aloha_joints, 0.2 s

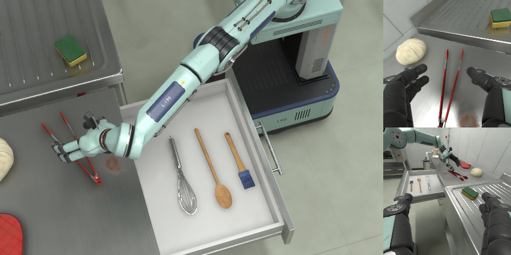R joints -4 17 -1 128 71 49 -64, 542 1 344, 33 86 -38, 94 -35 2, 152, tips 0 -92 177, 15 90 178, -15 90 178. L joints 30 61 -6 26 12 91 -40, 818 503 238, 53 -55 -65, -81 -56 -18, 89, tips 0 57 177, 15 -55 178, -15 -55 178. Torso joints 462. Camera 695 1413 1868, -11 -46 -88, -96 28 -2
[0.531, 1.060, -0.113, 0.461, 0.213, 1.593, -0.695, 0.59, 0.000, 0.057, 0.177, 0.015, -0.055, 0.178, -0.015, -0.055, 0.178, -0.072, 0.297, -0.013, 2.228, 1.238, 0.849, -1.112, 1.00, 0.000, -0.092, 0.177, 0.015, 0.090, 0.178, -0.015, 0.090, 0.178, 0.462]

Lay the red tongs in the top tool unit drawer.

[0.529, 1.061, -0.107, 0.484, 0.223, 1.565, -0.696, 0.57, 0.000, 0.055, 0.177, 0.015, -0.052, 0.178, -0.015, -0.052, 0.178, -0.072, 0.297, -0.013, 2.227, 1.238, 0.850, -1.112, 1.00, 0.000, -0.092, 0.177, 0.015, 0.090, 0.178, -0.015, 0.090, 0.178, 0.462]
